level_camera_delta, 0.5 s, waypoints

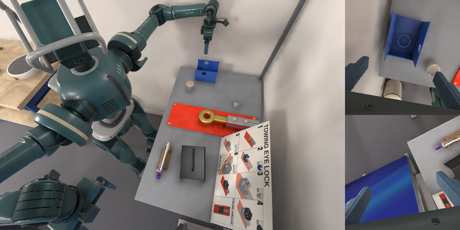R -246 510 20, 1 100 0, 48 -1 88, 110. L 164 641 873, 0 100 -1, -25 0 -97, 110. Base. Camera 893, -6 85 52, 100 7 0

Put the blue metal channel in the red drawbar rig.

R504537478509561490500 B500500500
